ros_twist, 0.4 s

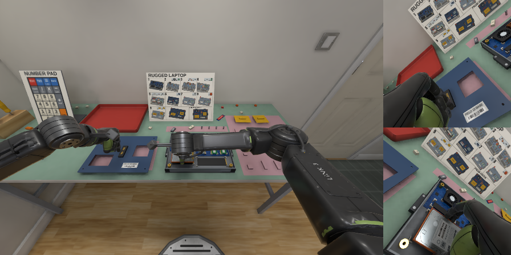R 461 42 831, 0 -1 -100, 100 0 0, 66, tips 16 5 124, 24 86 125, 7 86 125, -10 42 56, -22 42 51. L 428 300 908, -2 2 -100, -100 0 2, 0, tips 21 -44 80, 17 -47 124, 6 -43 74, -10 -40 66, -22 -39 59. Base. Head 0 42. Camera 106 2 1321, 74 0 -67, 0 -100 0

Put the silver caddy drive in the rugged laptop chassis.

right_twist: {linear: {x: 0.001, y: 0.001, z: -0.008}, angular: {x: 0.00, y: 0.00, z: 0.00}}
right_gripper: {position: 0.051}
right_thumb: {thumb_x: 0.000, thumb_y: 0.000, thumb_z: 0.000}
right_index: {index_x: 0.000, index_y: 0.000, index_z: 0.000}
right_middle: {middle_x: 0.000, middle_y: 0.000, middle_z: 0.000}
right_ring: {ring_x: 0.000, ring_y: 0.000, ring_z: 0.000}
right_little: {little_x: 0.000, little_y: 0.000, little_z: 0.000}
left_twist: {linear: {x: 0.000, y: 0.000, z: 0.000}, angular: {x: 0.00, y: 0.00, z: 0.00}}
left_gripper: {position: 0.000}
left_thumb: {thumb_x: 0.000, thumb_y: 0.000, thumb_z: 0.000}
left_index: {index_x: 0.000, index_y: 0.000, index_z: 0.000}
left_middle: {middle_x: 0.000, middle_y: 0.000, middle_z: 0.000}
left_ring: {ring_x: 0.000, ring_y: 0.000, ring_z: 0.000}
left_little: {little_x: 0.000, little_y: 0.000, little_z: 0.000}
cmd_vel: {linear: {x: 0.000, y: 0.000}, angular: {z: 0.000}}
head: {pan: 0.00, tilt: 0.00}
